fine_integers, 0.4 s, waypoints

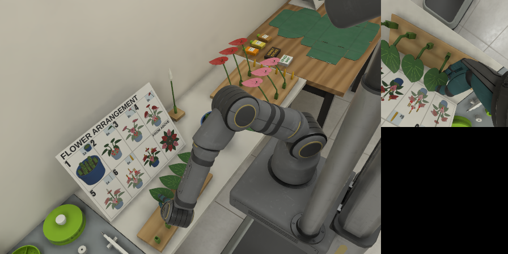R 355 305 90, 92 -26 -30, -29 5 -95, 17, tips 12 24 105, 18 54 105, 3 54 105. Base. Camera -72 602 980, 45 -50 -74, -79 -61 -7
35507,30474,8984,-12873,16405,-12404,1733,1248,2433,10467,1764,5438,10518,316,5415,10501,0,0,0

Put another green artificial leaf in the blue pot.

35732,30054,8906,-12869,16430,-12415,899,1348,3133,10467,1765,4838,10518,316,4815,10501,23,1,0
